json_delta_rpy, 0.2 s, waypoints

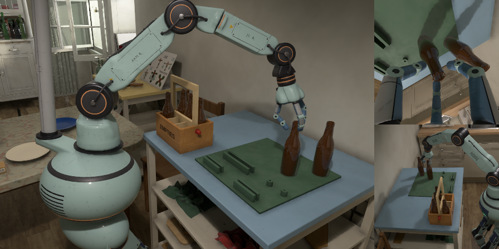R 350 -569 207, 4 -33 -94, 10 -94 33, 48, tips 0 -32 147, 28 16 147, -28 16 146. Base. Camera -635 -735 596, 78 49 -39, 53 -85 1

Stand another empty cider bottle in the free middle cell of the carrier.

{"arm": {"position": {"x": 0.0, "y": 0.0, "z": -8.0}, "rotation": {"roll": -0.2, "pitch": 0.2, "yaw": -0.1}, "thumb": {"thumb_x": 0.0, "thumb_y": -0.1, "thumb_z": 0.0}, "index": {"index_x": 0.1, "index_y": 0.1, "index_z": -0.1}, "middle": {"middle_x": -0.4, "middle_y": 0.5, "middle_z": -0.1}}, "base": {"forward": -0.6, "left": 0.2, "turn_left": 0.0}}
